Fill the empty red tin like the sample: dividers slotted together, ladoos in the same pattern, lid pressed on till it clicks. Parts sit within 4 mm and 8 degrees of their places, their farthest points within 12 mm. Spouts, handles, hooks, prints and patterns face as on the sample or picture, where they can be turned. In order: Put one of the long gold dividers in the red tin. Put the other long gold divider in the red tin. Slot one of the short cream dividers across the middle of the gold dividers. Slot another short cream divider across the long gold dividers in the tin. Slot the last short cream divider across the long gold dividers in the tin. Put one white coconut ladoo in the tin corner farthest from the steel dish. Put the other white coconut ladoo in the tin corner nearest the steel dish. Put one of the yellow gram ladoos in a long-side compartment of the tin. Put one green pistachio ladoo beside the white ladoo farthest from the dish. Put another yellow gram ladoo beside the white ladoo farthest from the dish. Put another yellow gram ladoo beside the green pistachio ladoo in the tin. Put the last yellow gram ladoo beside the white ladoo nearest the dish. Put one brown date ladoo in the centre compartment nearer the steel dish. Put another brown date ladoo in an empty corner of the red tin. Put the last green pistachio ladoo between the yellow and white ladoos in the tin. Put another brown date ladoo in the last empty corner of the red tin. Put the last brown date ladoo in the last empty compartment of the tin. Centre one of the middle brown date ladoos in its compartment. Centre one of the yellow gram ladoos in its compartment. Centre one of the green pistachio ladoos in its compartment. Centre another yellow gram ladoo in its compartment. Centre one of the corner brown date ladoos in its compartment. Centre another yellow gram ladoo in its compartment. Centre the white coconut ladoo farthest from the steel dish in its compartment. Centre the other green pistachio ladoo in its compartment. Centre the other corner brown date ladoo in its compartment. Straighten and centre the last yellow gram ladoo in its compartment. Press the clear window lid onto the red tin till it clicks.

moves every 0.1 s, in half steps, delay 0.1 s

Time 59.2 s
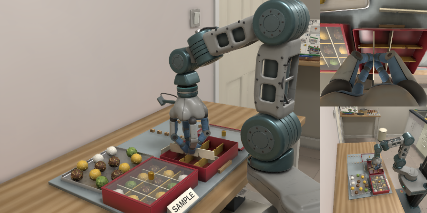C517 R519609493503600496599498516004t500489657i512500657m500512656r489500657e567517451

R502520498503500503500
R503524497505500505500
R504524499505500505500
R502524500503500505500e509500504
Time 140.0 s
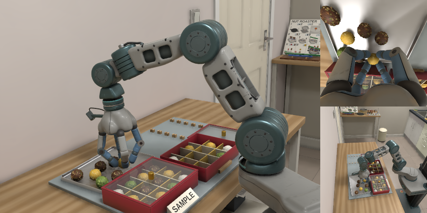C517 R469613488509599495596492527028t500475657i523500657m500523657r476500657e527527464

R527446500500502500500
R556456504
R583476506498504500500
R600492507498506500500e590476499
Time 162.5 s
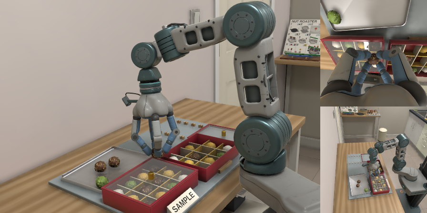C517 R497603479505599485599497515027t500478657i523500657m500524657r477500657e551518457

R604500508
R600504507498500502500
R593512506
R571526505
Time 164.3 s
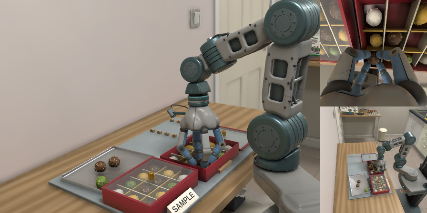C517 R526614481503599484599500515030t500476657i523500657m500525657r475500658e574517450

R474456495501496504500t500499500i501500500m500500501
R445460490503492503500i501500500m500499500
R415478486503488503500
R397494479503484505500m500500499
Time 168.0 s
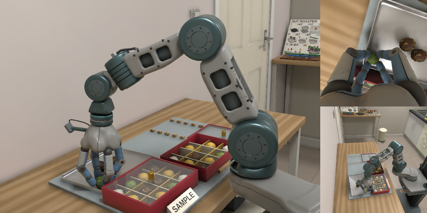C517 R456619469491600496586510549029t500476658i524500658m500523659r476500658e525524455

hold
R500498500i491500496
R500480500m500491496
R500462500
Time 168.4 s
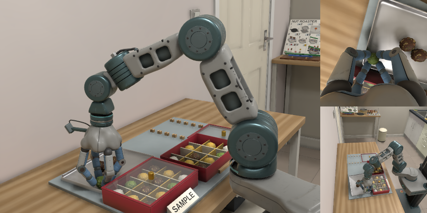C517 R456618469491600496586509549027t500476657i523500657m500522657r477500657e525524455

R500448500
R502444502
R516446509500504500500
R533452521500508500500
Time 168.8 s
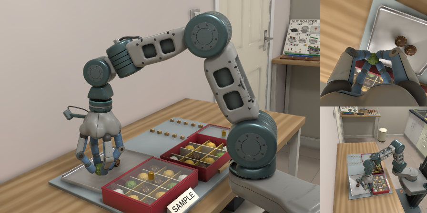C517 R457608469491600496586510549027t500476657i523500657m500522657r477500657e528522454

R560470538502512500500
R577490551504514499500
R586500555504514499500
R588500557502516500500
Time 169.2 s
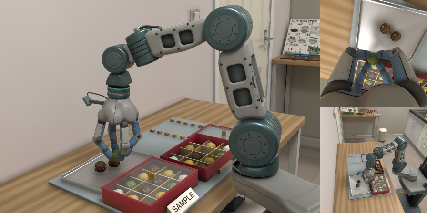C517 R470602478491600499591509541027t500476657i523500657m500522657r477500657e539519454

R588500557502516498500
R586500555503516497500e563494507
R586500555504516499500
R588500555504516499500
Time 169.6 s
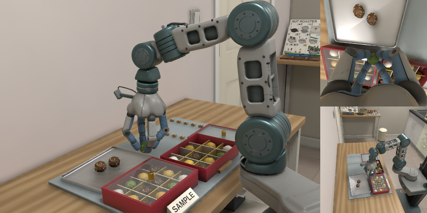C517 R489603489491600502595508531027t500476657i523500657m500522657r477500657e553517455

R588500555502516500500
R583502553502516500500
R576512549502514500500
R562524540504512499500
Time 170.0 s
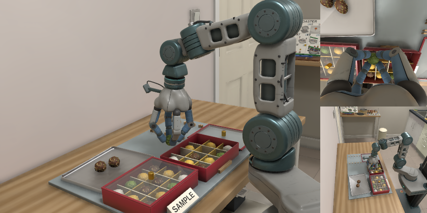C517 R507603501491599505598508519027t500476657i523500657m500522657r477500657e565517454

R536536523
R512542510
R502542502
R500536500
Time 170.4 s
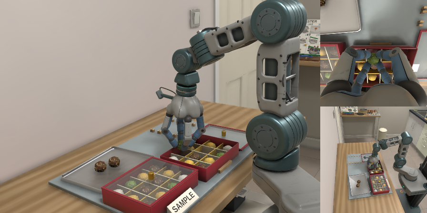C517 R514611505492599506598507516027t500476657i523500657m500522657r477500657e567517456

R500522498
hold
hold
Rt500504499i493500497m500493497r507500497
Rt500501500i498500499m500498499r502500499
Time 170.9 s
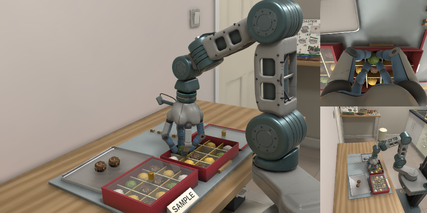C517 R514615505492599506599507516027t500477657i523500657m500522657r477500657e566517457

Rt500499500i501500500m500501500r499500500
Rt500498500i502500500m500502500r498500500
hold
hold
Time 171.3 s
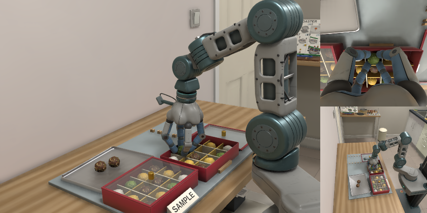C517 R514615505491599507598507516028t500476657i524500657m500523657r477500657e566517457

R500498500
R500482500
R496466501r498500500
R479456498500502500500m500502500
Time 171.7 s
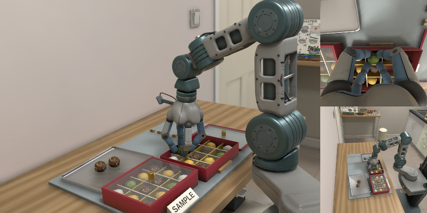C517 R514613505492599506598507516030t500475657i525500657m500524657r475500657e566517456

R458456495502504498500r499500500
R426472490503506497500
R403492486505506497500
R392502485505506495500i501500500
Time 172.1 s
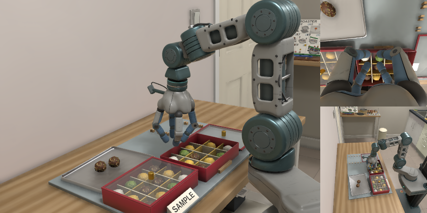C517 R505605504493599508599506513032t500475657i525500657m500526657r474500657e562517455

R390502485505508495500
R392502485505508497500e410516511
R392504485506508499500
R399502485506506499500
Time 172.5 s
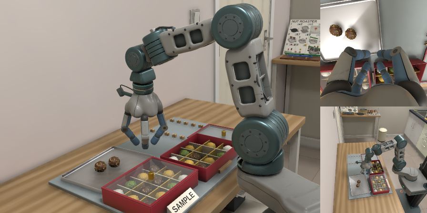C517 R482605501497599511600502508032t500475657i526500657m500526657r474500657e543519458

R409502487506506499500
R434502490506504499500
R460502494504502499500
R479500498
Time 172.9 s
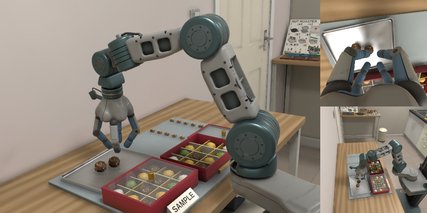C517 R463606499499599515600500504032t500475657i526500657m500526657r474500657e526524458

R490500500
R496500501
hold
hold
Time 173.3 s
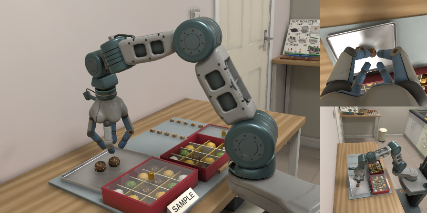C517 R460606498499599515600500503032t500475657i526500657m500526657r474500657e523525458

hold
R502518500t500497500i502500500m500502500r497500500
R502536498
R502544500
R502544500
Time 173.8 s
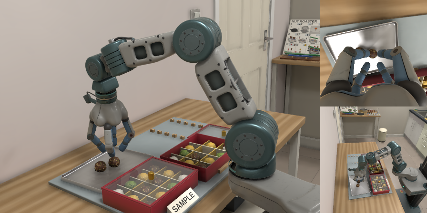C517 R460610498499599516600500503036t500472657i527500657m500527657r472500657e522525458

R502542500
R500534500
R500520500
hold
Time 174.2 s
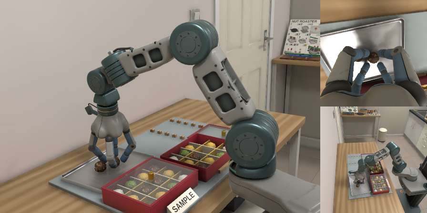C517 R460618498500599516600500503037t500472657i528500657m500528657r471500657e520527459

hold
hold
Rt500505500i496500500m500495500r504500500
hold
Rt500505500i496500500m500495500
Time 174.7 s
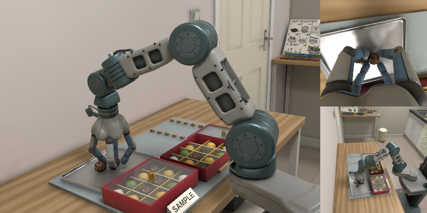C517 R460619498499599516600500503035t500473657i527500657m500527657r472500657e520527459

Rt500501500i495500500m500499500r504500500
Ri501500500r504500501
Rt500501499i499500499m500498499r499500500
Rt500505498i494500497m500493497r504500498
Rt500506498i491500497m500492497r505500497
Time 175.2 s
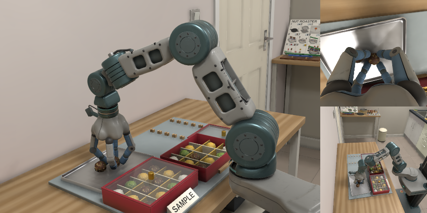C517 R460619498499599516600500503030t500475658i526500658m500525658r476500658e520527459

Ri492500497r506500497
Ri493500498
R500488500
R500470500
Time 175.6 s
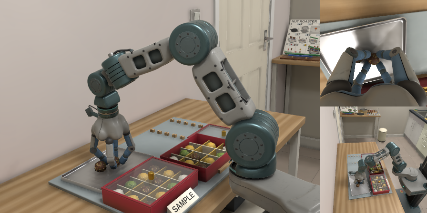C517 R460619498499599516600500503028t500477657i524500657m500524657r476500657e520527459

R500454500
R500444500
R513444505
R534452515
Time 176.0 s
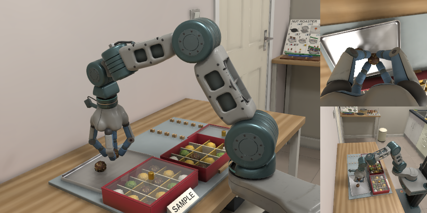C517 R460611498499599516600500504028t500477657i524500658m500523657r477500657e522525458

R561466526500498498500
R583484533500496500500
R594496537500494500500e577482514
R597500540
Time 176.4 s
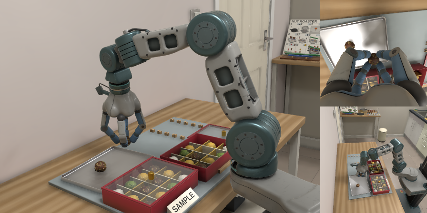C517 R472603503499599516600500505028t500477657i524500658m500523657r477500657e533521458

R597500540500496498500
R596500538500494498500
R596500538500494500500
R597500540500496500500i492500497m500492497
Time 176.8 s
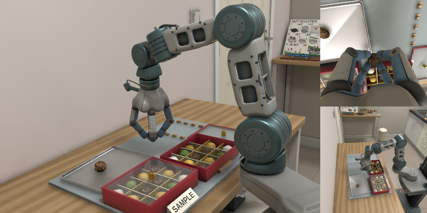C517 R493603511499599516600500509028t500477657i524500658m500523657r477500657e549518459

R596500538498496500500t500506498i491500496r506500498
R596500538500496498500t500505498i492500497
R594502539500496498500
R590508536500496500500
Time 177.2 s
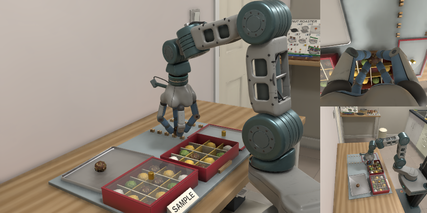C517 R514603519498599516599500512027t500477657i523500657m500523657r477500657e562517459

R570520528500496500500i493500497m500493497r505500498
R538536516i492500497m500492497r506500498e516502515
R513546505t500504498i493500497m500494497r505500498
R502542502
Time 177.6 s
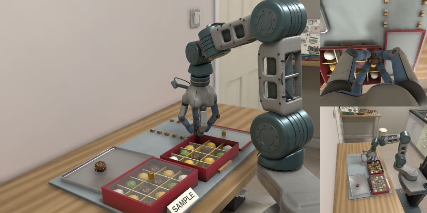C517 R528608525497599515599500515027t500477657i524500657m500523657r477500657e568517460

R500528498t500505498i492500497m500493497
R498514498t500504498i493500497m501494498
hold
hold
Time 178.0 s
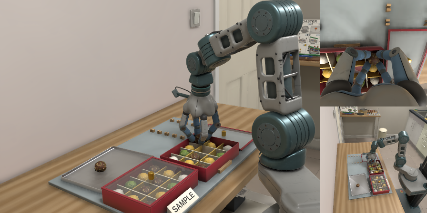C517 R528614525498599516599500515028t500477657i523500657m500523657r477500657e567518463

Rt500504499i494500498r504500499
Rt500502499i498500499m500498499r502500499
Rt500499500i501500500m500501500r499500500
Rt500498500i502500500m500502500r498500500
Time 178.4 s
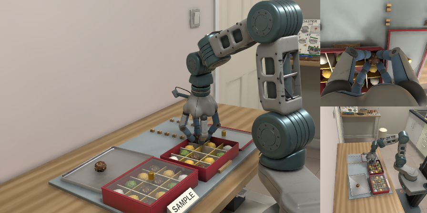C517 R528614525498599516599500515028t500477657i524500658m500524658r477500657e567518463

Rt500498500m500502500r498500500
hold
R500498500
R500484500r498500500
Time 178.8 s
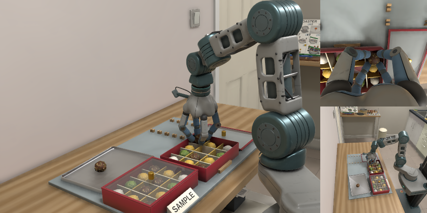C517 R528614525498599516599500515030t500476657i526500658m500525657r476500656e567518463

R498466498t500498500
R477458491498498500500i501500500m500501500r499500501
R448462479498496498500t500499500
R419478467495492497500
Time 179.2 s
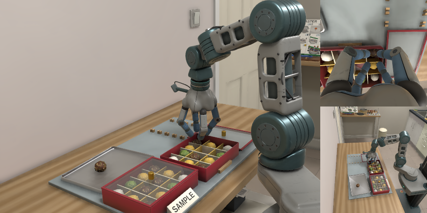C517 R527608524497599515599500516033t500474657i526500658m500526657r474500656e568517460

R403492458493490497500
R396500455493490497500
R394502456495492497500r499500500
R394502454496492499500
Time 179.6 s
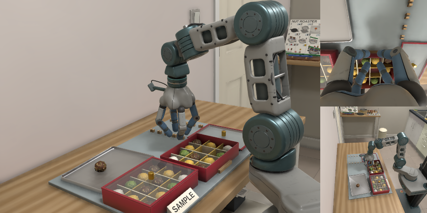C517 R508605516499599511598499522034t500473657i527500658m500526657r474500657e557518461

R394500456494490499500
R396500455494490499500
R396502455494490499500e430518507
R396500455494490499500e428522508
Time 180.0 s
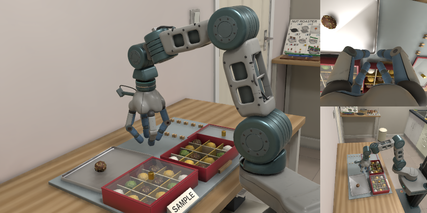C517 R485606507500600507596498528034t500473657i527500658m500526657r473500657e542520462

R396500455494490499500
R398502457494492501500
R407502459496492501500
R430500472496494501500
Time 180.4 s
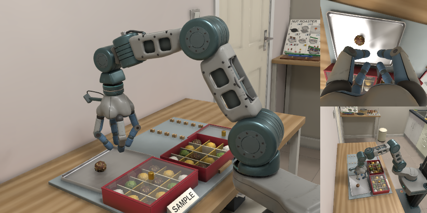C517 R462606497500600502594499535034t500473657i527500658m500526657r473500657e525526463

R453500480498496500500
R475500489498498500500
R489500494
R496500499
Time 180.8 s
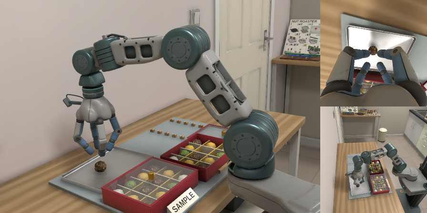C517 R451606492501600500592499538034t500473657i527500658m500526657r473500657e516530462

hold
hold
R500512502
R500526502
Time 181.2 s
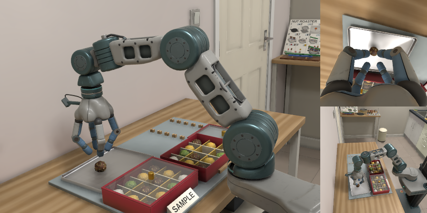C517 R451606492500600500592500538034t500473657i527500658m500526657r473500657e515530462

R500534500500498500500
R500534500
R500534500
R498532500
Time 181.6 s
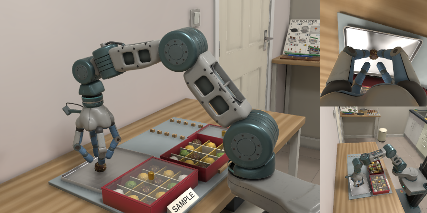C517 R451613492500600500592500539034t500473657i527500658m500526657r473500657e514531463

R500528500
R500524500
R500514500
hold
